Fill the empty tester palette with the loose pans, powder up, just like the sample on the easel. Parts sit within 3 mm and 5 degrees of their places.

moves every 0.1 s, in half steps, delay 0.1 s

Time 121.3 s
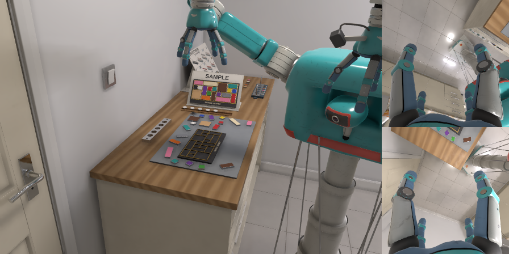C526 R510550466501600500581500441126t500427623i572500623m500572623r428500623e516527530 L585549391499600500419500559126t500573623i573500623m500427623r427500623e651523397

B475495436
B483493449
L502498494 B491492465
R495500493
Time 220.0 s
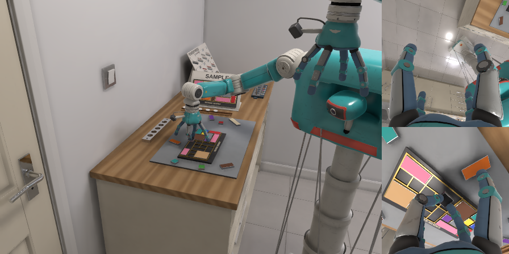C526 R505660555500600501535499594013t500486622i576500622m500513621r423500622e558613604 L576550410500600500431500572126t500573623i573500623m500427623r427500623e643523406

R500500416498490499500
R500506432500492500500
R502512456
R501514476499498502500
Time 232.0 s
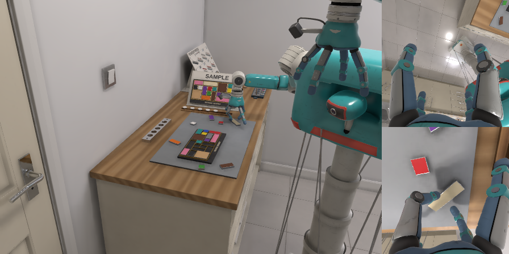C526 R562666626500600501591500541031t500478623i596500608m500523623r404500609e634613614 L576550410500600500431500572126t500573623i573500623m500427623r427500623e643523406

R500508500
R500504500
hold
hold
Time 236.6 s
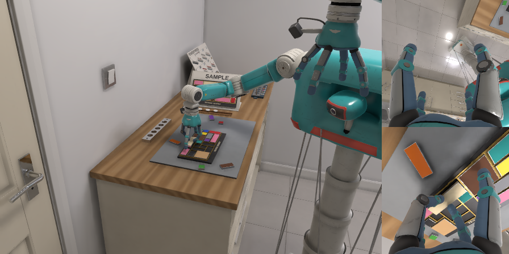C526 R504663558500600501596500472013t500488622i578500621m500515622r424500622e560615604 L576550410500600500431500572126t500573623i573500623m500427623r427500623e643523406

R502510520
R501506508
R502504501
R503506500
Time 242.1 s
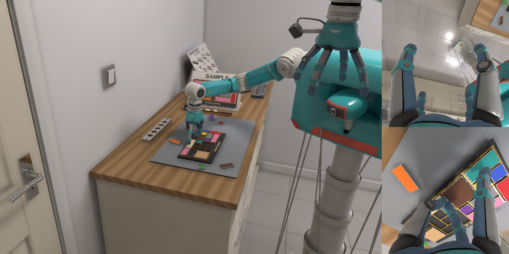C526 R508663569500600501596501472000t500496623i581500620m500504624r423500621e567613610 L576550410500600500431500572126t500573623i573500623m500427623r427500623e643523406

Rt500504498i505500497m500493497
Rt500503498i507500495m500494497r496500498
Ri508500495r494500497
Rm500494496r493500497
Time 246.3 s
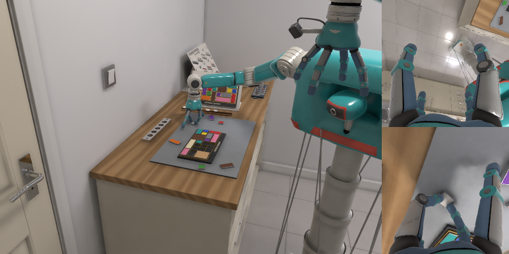C526 R507668619500600500583500444013t500486622i588500615m500512622r411500615e580608619 L576550410500600500431500572126t500573623i573500623m500427623r427500623e643523406

R500464500500498500500i494500503r503500502
R500462487500490500500i494500503r505500503e499490504
R501468473500480500500i494500503r505500503e499494502
R500480452500464500500i494500503r503500502
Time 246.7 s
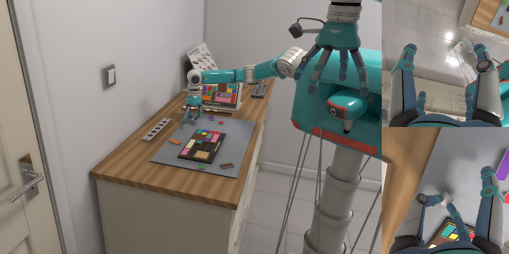C526 R507662618500600501584500446013t500486622i581500619m500512622r416500618e580605621 L576550410500600500431500572126t500573623i573500623m500427623r427500623e643523406

R500490429500450500500r502500501
R499496410500438500500
R500498400500430500500
R499498395500426500500
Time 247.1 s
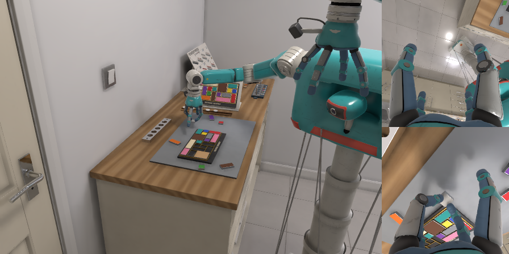C526 R507660603500600501598500478013t500486622i576500621m500512622r420500620e577604620 L576550410500600500431500572126t500573623i573500623m500427623r427500623e643523406

R500496393500426500500r502500501
R500496393498428499500e456502478
R500496393498426499500e453504473
R499496395500426500500e448502469
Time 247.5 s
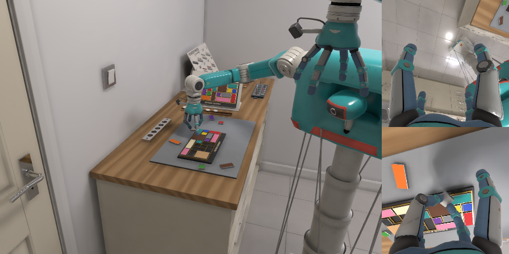C526 R507660581500600501595500532013t500486622i576500622m500512622r422500621e569603617 L576550410500600500431500572126t500573623i573500623m500427623r427500623e643523406

R501498396500426500500
R502498394498428499500
R501496396498428499500
R501500412498438499500
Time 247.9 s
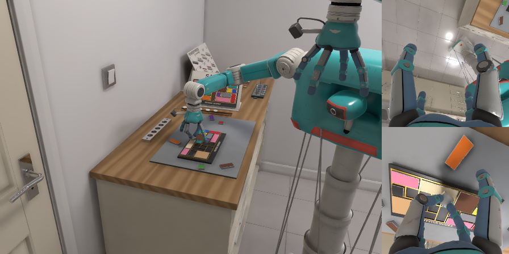C526 R507660558500600501564499577013t500486622i576500622m500512622r422500621e557603609 L576550410500600500431500572126t500573623i573500623m500427623r427500623e643523406

R500504432499452502500
R500510454499468502500
R501514473498482499500
R501510488498492499500
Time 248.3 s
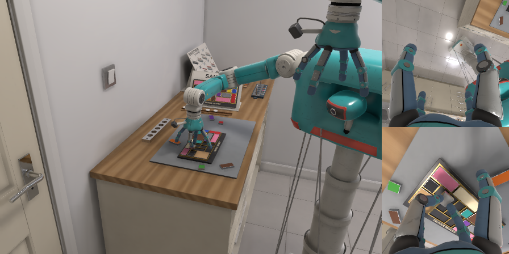C526 R507661543500600501531499595013t500486622i576500622m500512622r422500621e549605601 L576550410500600500431500572126t500573623i573500623m500427623r427500623e643523406

hold
hold
hold
R502502504
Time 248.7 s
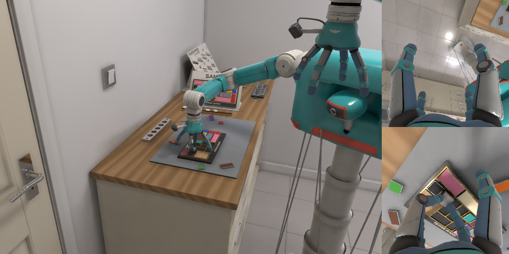C526 R507663541500600501528499596013t500486622i576500622m500512622r422500621e548606600 L576550410500600500431500572126t500573623i573500623m500427623r427500623e643523406

R503508505500502500500
R503510505
R502508501
R502506501
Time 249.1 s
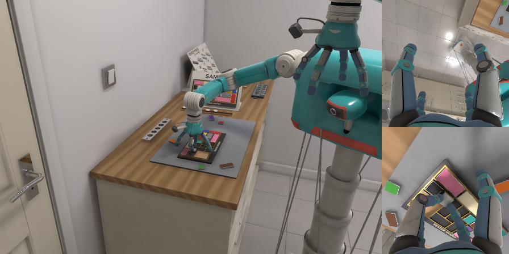C526 R507665542500600501529499596013t500486622i576500622m500512622r422500621e549606600 L576550410500600500431500572126t500573623i573500623m500427623r427500623e643523406

R500504500e504510498
hold
R502498501
hold
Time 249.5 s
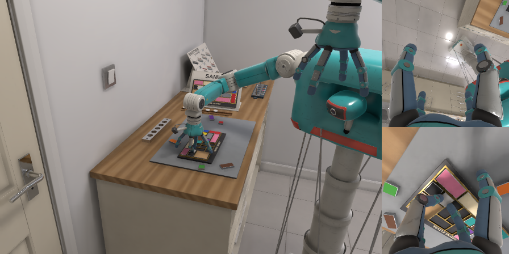C526 R507666542500600501529499596013t500486622i576500622m500512622r422500621e549608600 L576550410500600500431500572126t500573623i573500623m500427623r427500623e643523406

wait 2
Rt500504498i505500498m500494497r496500497
Rt500499500i514500492m500500499r487500492
Rt500496501i515500490m500505501r487500492
Rt500496501i514500490m500506501r489500492
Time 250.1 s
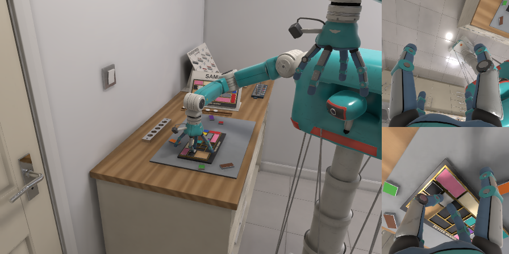C526 R507666542500600501529499596013t500485622i584500618m500512622r414500617e549608600 L576550410500600500431500572126t500573623i573500623m500427623r427500623e643523406

Rr493500494
R500496500i506500495r494500495
R500488500
R503480500t500496500m500504500
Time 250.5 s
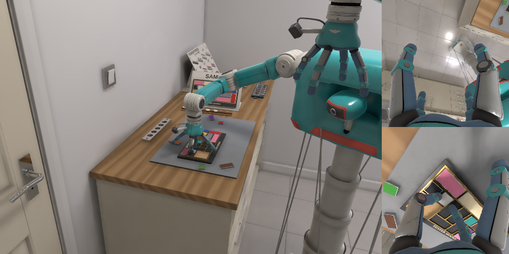C526 R507666542500600501529499596022t500482623i595500609m500518623r405500609e549608600 L576550410500600500431500572126t500573623i573500623m500427623r427500623e643523406

R512472494499496502500m500504500
R524472486500488500500
R541482474500478500500
R555492462500470500500
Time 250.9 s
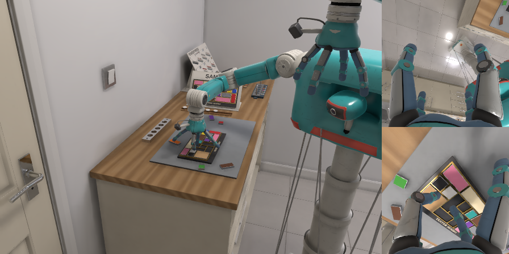C526 R510661539500600501523499597030t500478623i596500608m500522623r404500608e549606601 L576550410500600500431500572126t500573623i573500623m500427623r427500623e643523406

R568496452500462500500
R579498445500458500500e495520478
R581498442500456500500e492526471
R579498445500456500500e489528466
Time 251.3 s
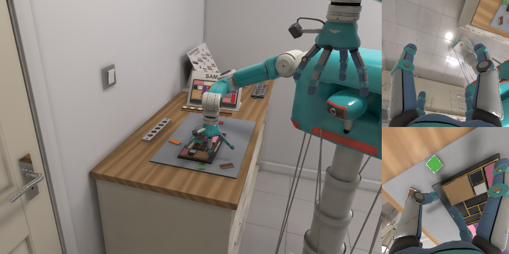C526 R525661529499600501494499600030t500478623i596500608m500522623r404500608e548608598 L576550410500600500431500572126t500573623i573500623m500427623r427500623e643523406

R568502452500462500500
R555506462501470498500
R537512476500480497500
R521514486498490499500
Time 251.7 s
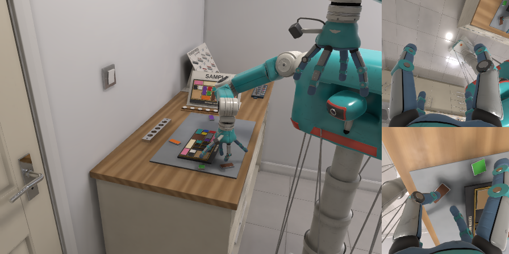C526 R538661520499600501471499596030t500478623i596500608m500522623r404500608e545613591 L576550410500600500431500572126t500573623i573500623m500427623r427500623e643523406

R511508496500496500500
hold
hold
R500498500
R502502501
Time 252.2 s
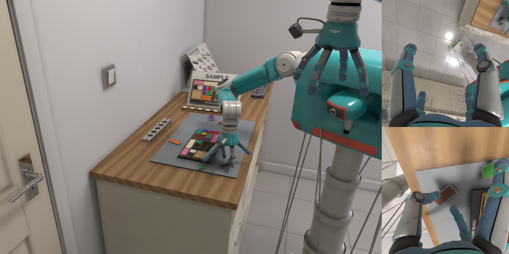C526 R540664518500600501466499594030t500478623i596500608m500522623r404500608e545615589 L576550410500600500431500572126t500573623i573500623m500427623r427500623e643523406

R503512502
R506522505
R505522504
R502516501
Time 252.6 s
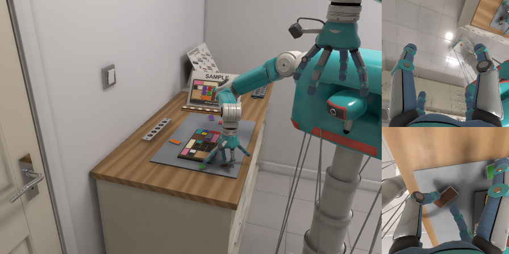C526 R541667518500600501466499594030t500478623i596500608m500522623r404500608e546616590 L576550410500600500431500572126t500573623i573500623m500427623r427500623e643523406

R502508501
R502504501t500504500m500496500
Rt500505500m500495500
Rt500505500
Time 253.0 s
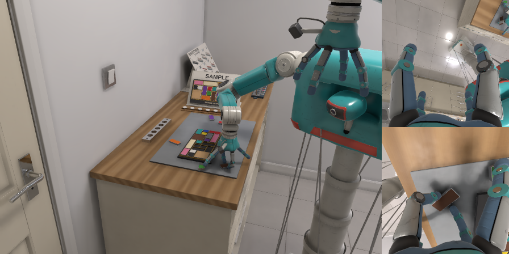C526 R541669518500600501466499594027t500480623i596500608m500520623r404500608e547617590 L576550410500600500431500572126t500573623i573500623m500427623r427500623e643523406

Rt500505500m500495500
Rt500505500m500495500
Rt500501499m500498499
Rt500504497i499500501m500493496r501500501
Rt500506496i498500502m500491495r504500503
Ri497500503r505500504
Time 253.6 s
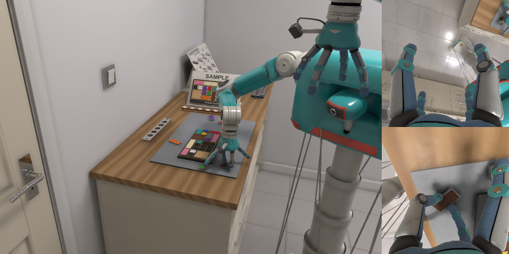C526 R541669518500600501466499594017t500485623i596500608m500516623r404500609e547617590 L576550410500600500431500572126t500573623i573500623m500427623r427500623e643523406

Rt500504498i495500504m500493497r505500504
Rt500505498i495500504m500492496r505500504
R502492501i495500504m500491496r505500504
R502484501i495500504r506500504
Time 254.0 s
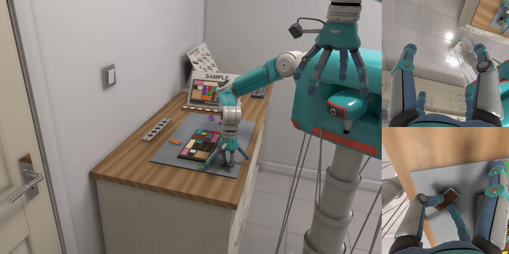C526 R541669518500600501466499594013t500487621i591500612m500514622r410500613e547617590 L576550410500600500431500572126t500573623i573500623m500427623r427500623e643523406

R500472500i494500504r506500504
R500462503t500506497i494500504r506500504
R496460512500506500500i494500503r505500503
R489466527500512500500i494500503
